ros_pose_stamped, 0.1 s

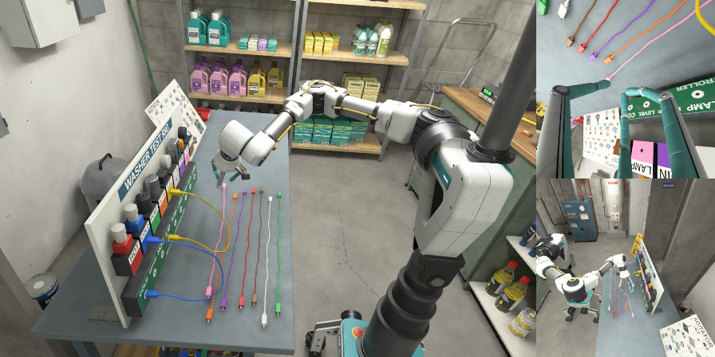R 670 -230 132, 29 -43 -85, 86 51 4, 21, tips 0 -40 200, 5 3 199, -5 0 198. Base. Camera 395 642 783, 10 -81 -57, -99 -16 6
pose: {position: {x: 0.6704, y: -0.2298, z: 0.1318}, orientation: {x: 0.479, y: 0.835, z: -0.118, w: 0.244}}
gripper: {position: 0.0207}
thumb: {thumb_x: 0.0000, thumb_y: -0.0397, thumb_z: 0.1995}
index: {index_x: 0.0053, index_y: 0.0025, index_z: 0.1989}
middle: {middle_x: -0.0047, middle_y: 0.0002, middle_z: 0.1978}
base: {forward: 0.0000, left: 0.0000, turn_left: 0.000}

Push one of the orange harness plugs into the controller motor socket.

pose: {position: {x: 0.6597, y: -0.2629, z: 0.1053}, orientation: {x: 0.572, y: 0.775, z: -0.141, w: 0.228}}
gripper: {position: 0.0176}
thumb: {thumb_x: 0.0000, thumb_y: -0.0388, thumb_z: 0.1992}
index: {index_x: 0.0030, index_y: 0.0013, index_z: 0.1980}
middle: {middle_x: -0.0029, middle_y: 0.0006, middle_z: 0.1972}
base: {forward: 0.0000, left: -0.0001, turn_left: 0.000}
